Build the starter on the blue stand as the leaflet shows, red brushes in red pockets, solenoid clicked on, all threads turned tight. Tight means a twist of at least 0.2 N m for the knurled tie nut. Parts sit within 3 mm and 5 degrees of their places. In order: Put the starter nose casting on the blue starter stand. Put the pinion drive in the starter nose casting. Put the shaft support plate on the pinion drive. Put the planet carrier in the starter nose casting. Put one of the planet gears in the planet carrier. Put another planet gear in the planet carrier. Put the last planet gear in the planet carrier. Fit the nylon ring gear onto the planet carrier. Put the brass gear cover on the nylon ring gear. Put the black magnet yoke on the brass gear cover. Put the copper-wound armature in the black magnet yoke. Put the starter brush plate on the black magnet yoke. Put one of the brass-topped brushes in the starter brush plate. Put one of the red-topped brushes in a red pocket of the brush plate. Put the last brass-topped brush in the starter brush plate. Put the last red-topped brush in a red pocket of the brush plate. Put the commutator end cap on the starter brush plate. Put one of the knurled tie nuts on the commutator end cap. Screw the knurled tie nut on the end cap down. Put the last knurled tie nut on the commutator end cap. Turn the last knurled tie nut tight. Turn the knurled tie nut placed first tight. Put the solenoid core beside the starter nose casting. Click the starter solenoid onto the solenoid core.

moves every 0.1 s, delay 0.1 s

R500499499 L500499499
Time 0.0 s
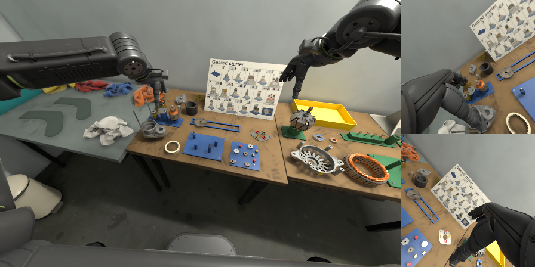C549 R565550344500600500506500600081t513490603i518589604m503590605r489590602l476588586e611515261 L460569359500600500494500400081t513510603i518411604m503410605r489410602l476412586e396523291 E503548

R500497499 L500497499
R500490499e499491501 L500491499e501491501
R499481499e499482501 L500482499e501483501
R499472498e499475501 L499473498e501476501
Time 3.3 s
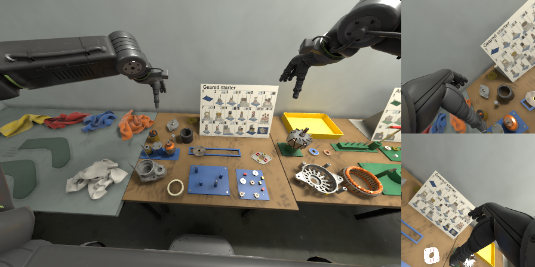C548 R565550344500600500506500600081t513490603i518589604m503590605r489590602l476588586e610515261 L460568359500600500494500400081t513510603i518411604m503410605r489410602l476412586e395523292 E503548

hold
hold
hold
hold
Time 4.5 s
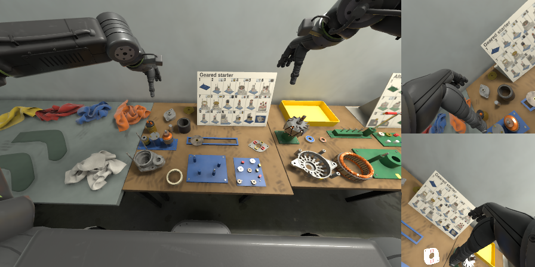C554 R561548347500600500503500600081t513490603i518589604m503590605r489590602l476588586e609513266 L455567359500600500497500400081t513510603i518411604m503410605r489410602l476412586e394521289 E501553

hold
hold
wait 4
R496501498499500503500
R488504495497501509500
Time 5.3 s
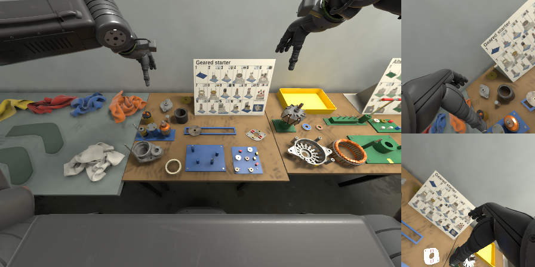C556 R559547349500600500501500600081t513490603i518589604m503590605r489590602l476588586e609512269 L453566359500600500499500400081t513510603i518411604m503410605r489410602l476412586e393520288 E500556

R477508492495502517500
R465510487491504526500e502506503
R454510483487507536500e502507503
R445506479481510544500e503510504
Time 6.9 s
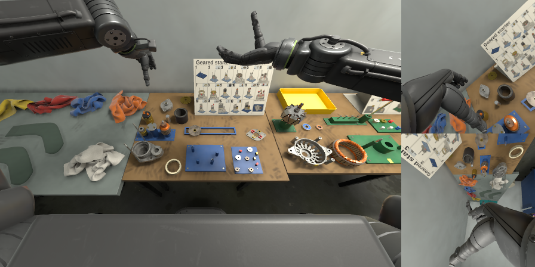C556 R523536353452459578425565489081t513490603i518589604m503590605r489590602l476588586e616532271 L453566359500600500499500400081t513510603i518411604m503410605r489410602l476412586e393520288 E500556

R530584490417539544500e504517496
R523585472421538538500e505517495
R517580458425535532500e505515494
R511570448432532525500
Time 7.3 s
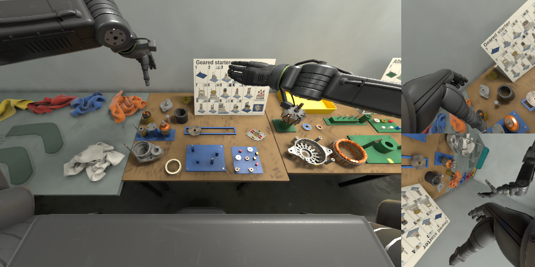C556 R536567353500542591400499500081t513490603i518589604m503590605r489590602l476588586e618539269 L453566359500600500499500400081t513510603i518411604m503410605r489410602l476412586e393520288 E500556

R506558444439528519500
R502544445448524514500
R500532450457520510500
R499521460467515506500
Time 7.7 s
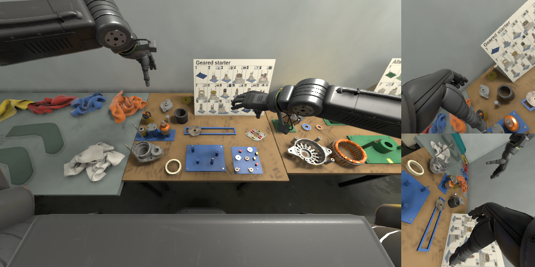C556 R539592333504594534411488543081t513490603i518589604m503590605r489590602l476588586e619543266 L453566359500600500499500400081t513510603i518411604m503410605r489410602l476412586e393520288 E500556

R499513471477510503500
R499506484487505502500
R500502493
hold
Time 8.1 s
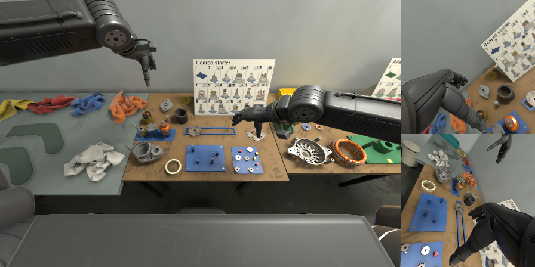C556 R539598320500600501419499558081t513490603i518589604m503590605r489590602l476588586e620544265 L453566359500600500499500400081t513510603i518411604m503410605r489410602l476412586e393520288 E500556

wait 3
R499499499
hold
R499499498
hold
hold
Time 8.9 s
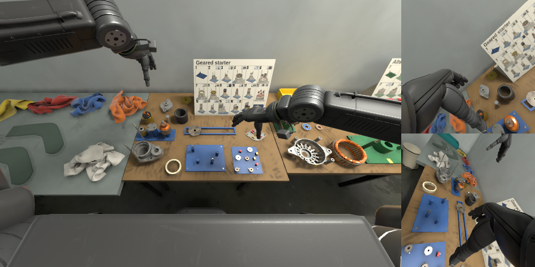C556 R539598320500600500419500559081t513490603i518589604m503590605r489590602l476588586e620544265 L453566359500600500499500400081t513510603i518411604m503410605r489410602l476412586e393520288 E500556

R500499499
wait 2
Lr500501500
Li501500500r500515501l500505502
Li502500500m501500500r500540492l503528506
Lm502500500r502553468l506550491
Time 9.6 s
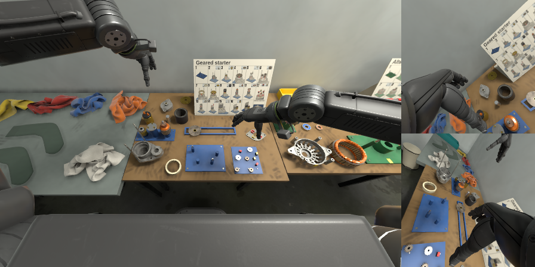C556 R539598320500600500419500559081t513490603i518589604m503590605r489590602l476588586e620544265 L453566359500600500499500400081t513510603i518411604m503410605r489413603l476413586e393520288 E500556

Lr502539454l506549467
Ll502528460
Lr501502482l501506474
Ll501498490
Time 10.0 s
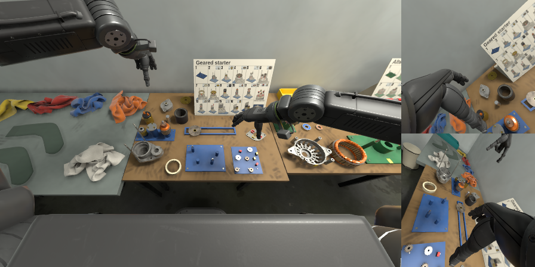C556 R539598320500600500419500559081t513490603i518589604m503590605r489590602l476588586e620544265 L453566359500600500499500400081t513510603i520411604m505410605r491466561l482469561e393520288 E500556

L499500499r500500498l500499497
L493505498501505500500l501500498
L485512496501511501500l500500499
L476518495502517501500
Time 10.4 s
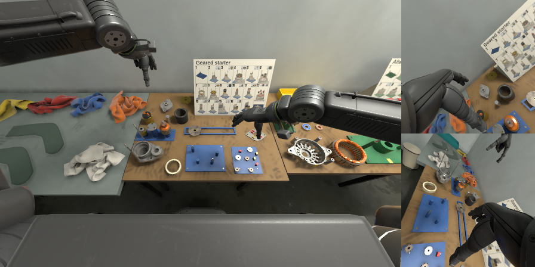C556 R539598320500600500419500559081t513490603i518589604m503590605r489590602l476588586e620544265 L453567359500600500498500400081t513511603i520411604m505410605r492466556l482467551e392521288 E500556

L471522494502520502500
L469524494502521501500
L468525494502522502500
L468525494502522502500
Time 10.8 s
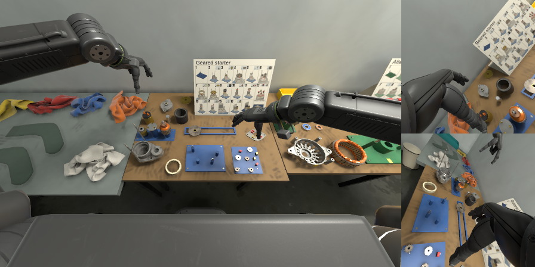C556 R539598320500600500419500559081t513490603i518589604m503590605r489590602l476588586e620544265 L444574358498600502475502403081t513511603i520411604m505410605r491466555l482467550e384528281 E500556

L469525494502522502500
L469525493502522501500
L470525492502523501500
L471526489502523502500
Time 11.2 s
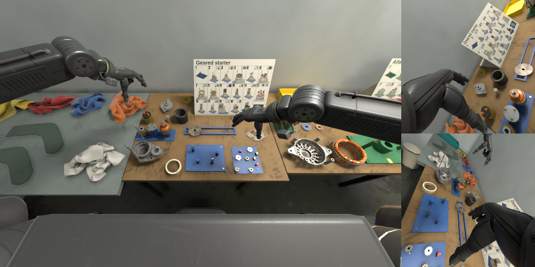C556 R539598320500600500419500559081t513490603i518589604m503590605r489590602l476588586e620544265 L433584356497600505450503414081t513511603i520411604m505410605r491466555l482467550e377536274 E500556

L473526486502523502500
L476527483502522502500
L478527480502522502500
L480527477502522502500
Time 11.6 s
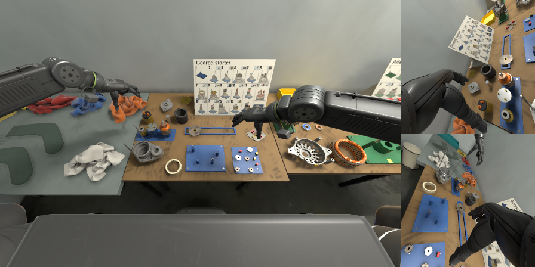C556 R539598320500600500419500559081t513490603i518589604m503590605r489590602l476588586e620544265 L423593352497600508428504431081t513511603i520411604m505410605r491466555l482467550e374542267 E500556

L482526475502523502500
L485525473502523502500
L488525471502523502500
L489525470502522502500
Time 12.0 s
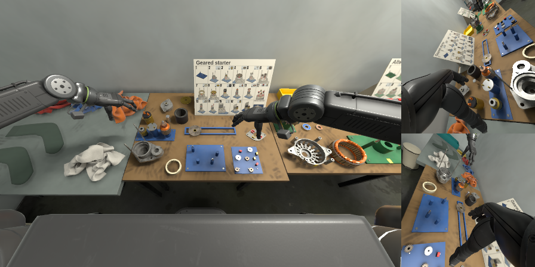C556 R539598320500600500419500559081t513490603i518589604m503590605r489590602l476588586e620544265 L416603344498599512411504454081t513511603i520411604m505410605r491466555l482467550e371546262 E500556

L490525469502522502500
L489525469502523502500
L489525469502523502500
L489526470502523502500
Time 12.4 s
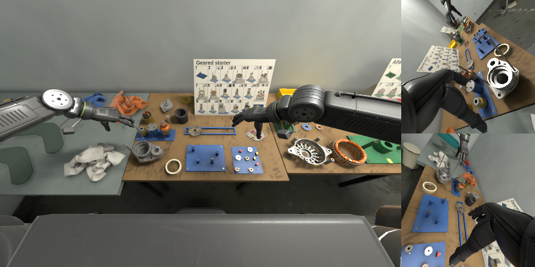C556 R539598320500600500419500559081t513490603i518589604m503590605r489590602l476588586e620544265 L412612334499599515402502480081t513511603i520411604m505410605r491466555l482467550e370549257 E500556

L491526472501521502500
L493525478501516501500
L496522486
L498515493
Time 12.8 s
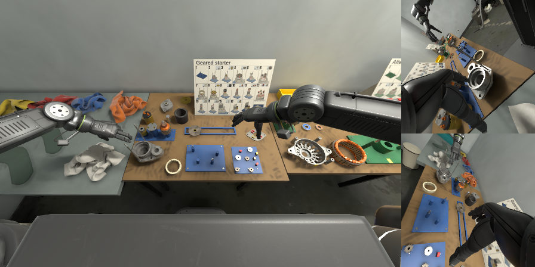C556 R539598320500600500419500559081t513490603i518589604m503590605r489590602l476588586e620544266 L408621324501598517400501505081t513511603i520411604m505410605r491466555l482467550e369550254 E500556

L500509497
hold
hold
L500500499
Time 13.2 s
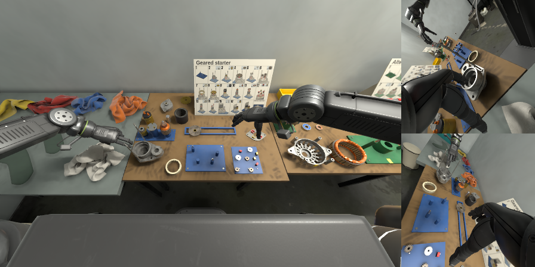C556 R539598320500600500419500559081t513490603i518589604m503590605r489590602l476588586e620544265 L408626323502598517400501508081t513511603i520411604m505410605r491466555l482467550e369551255 E500556

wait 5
L501498499
hold
hold
hold
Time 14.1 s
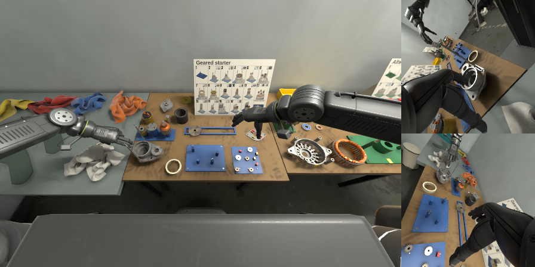C556 R539598320500600500419500559081t513490603i518589604m503590605r489590602l476588586e620544265 L408626323502598517400501508081t513511603i520411604m505410605r491466555l482467550e369551254 E500556

L508499498
L518499498e501498506
Re500503501 L531499497e501497509
L541499497
L547501496
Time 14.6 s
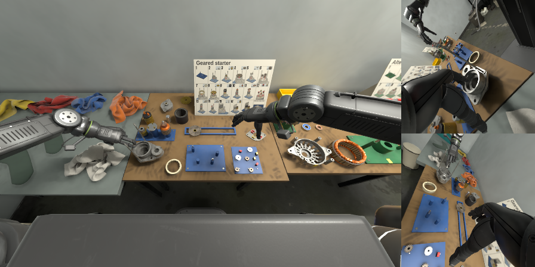C556 R539598320500600500419500559081t513490603i518589604m503590605r489590602l476588586e620544266 L413626322502598517400500508081t513511603i520411604m505410605r491466555l482467550e370551256 E500556

L547505496
L534512497500501500500
L519518498
L507518499500500500500
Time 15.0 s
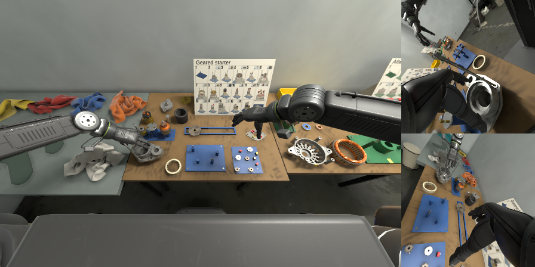C556 R539598320500600500419500559081t513490603i518589604m503590605r489590602l476588586e620545265 L428627321501599517400500508081t513511603i520411604m505410605r491466555l482467550e371551261 E500556

L502515499
L501509498
hold
hold
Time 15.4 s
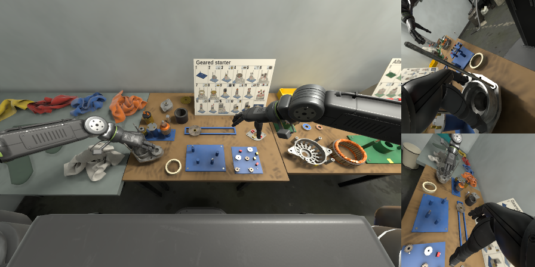C556 R539598320500600500419500559081t513490603i518589604m503590605r489590602l476588586e620545265 L430633321501599517400500508081t513511603i520411604m505410605r491466555l482467550e372553264 E500556

hold
L500500500t500498501
hold
hold
Lt500497501
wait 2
L501500499t500497501
L501501499
Lt500496501
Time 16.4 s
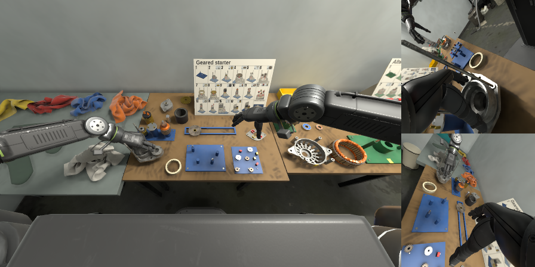C556 R539598320500600500419500559081t513490603i518589604m503590605r489590602l476588586e620545265 L430634321501599517400500508081t513511603i520411604m505410605r491466555l482467550e372553264 E500556

hold
hold
hold
hold
L500501499
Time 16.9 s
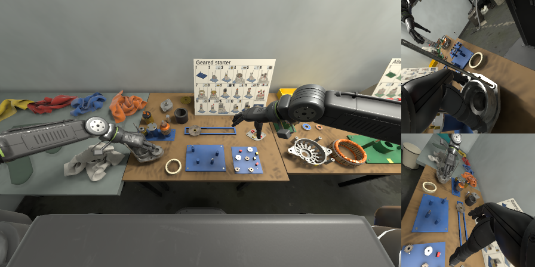C556 R539598320500600500419500559081t513490603i518589604m503590605r489590602l476588586e620545265 L430634321501599517400500508081t513511603i520411604m505410605r491466555l482467550e372553265 E500556

hold
hold
L501500499t501496501
hold
Lt501493502i500505501m500502500
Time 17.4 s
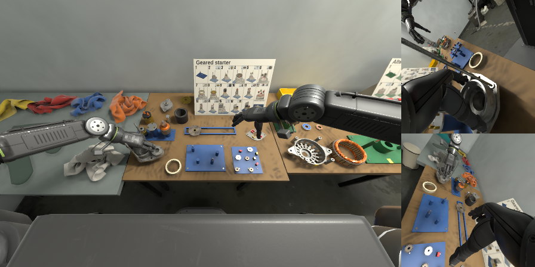C556 R539598320500600500419500559081t513490603i518589604m503590605r489590602l476588586e620545265 L430634321501599517400500508081t513510603i520411604m505410605r491466555l482467550e372553265 E500556

L499499499t500495501i500510501m500508500
L497499499t500497501i500513501m500512500
L496499499t499497501i500502501m500507501
L497499499t500481502i500507502r500500499l500500499
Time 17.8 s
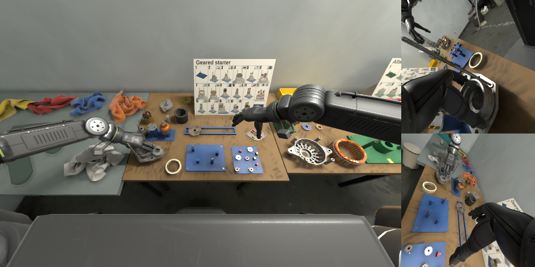C556 R539598320500600500419500559081t513490603i518589604m503590605r489590602l476588586e620545265 L430634321501599517400500508079t513507604i520416604m505416605r491466555l482467550e372553264 E500556

Lt501460500i499516503m500512501r500500497l501500498
Lt503445492i499527501m500523498
Lt503448492i498529501m500525498l501500498
L501499499t503450492r500500498l501500498
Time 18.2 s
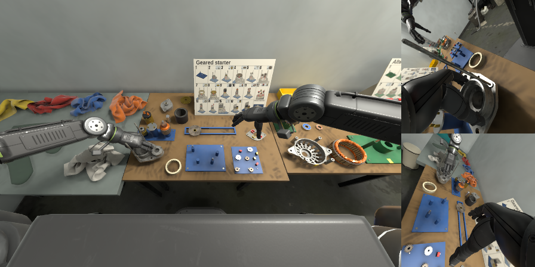C556 R539598320500600500419500559081t513490603i518589604m503590605r489590602l476588586e620545265 L429634321501599517400500508076t513503605i520415605m505415606r492466553l482467549e372553264 E500556

L501498499r500500498
L501496499501500500500r500500498l500500498
L501489499
L503480499r500500498l500500498
L516473498500499500500
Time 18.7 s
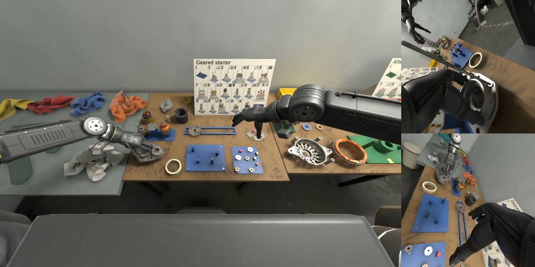C556 R539598320500600500419500559081t513490603i518589604m503590605r489590602l476588586e620545265 L429633321501598518400500508075t513503605i520415605m505415606r492466551l482467546e372553263 E500556

L533471497e503490510
L549475496500499500500r500499498l500499498e508492521
L558479496500499499500e512490530
L562483495500498499500e516494534
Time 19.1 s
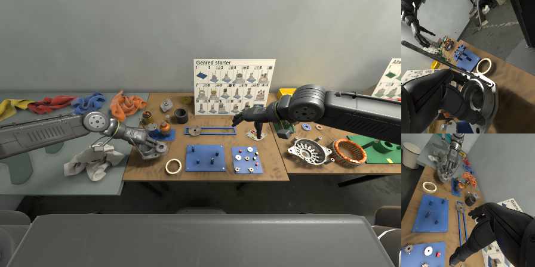C556 R539598320500600500419500559081t513490603i518589604m503590605r489590602l476588586e620545265 L439624321500598518400499507075t513503605i520415605m505415606r492466549l482467545e373550265 E500556

L563483495e520492539
L562483494500498499500e524491541
L562483495r500499499l500499500e530489544
L563484495500498499500
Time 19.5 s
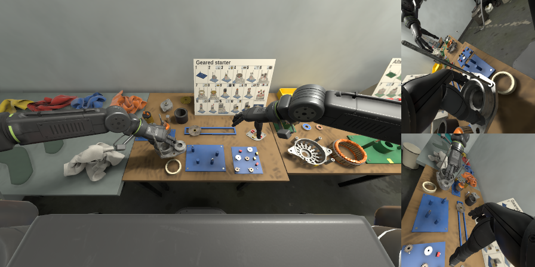C556 R539598320500600500419500559081t513490603i518589604m503590605r489590602l476588586e620545265 L460619319500598517400499505075t513503605i520415605m505415606r492466548l482466543e379547278 E500556

L563484495
L563483494501498499500
L562484494
L554495495
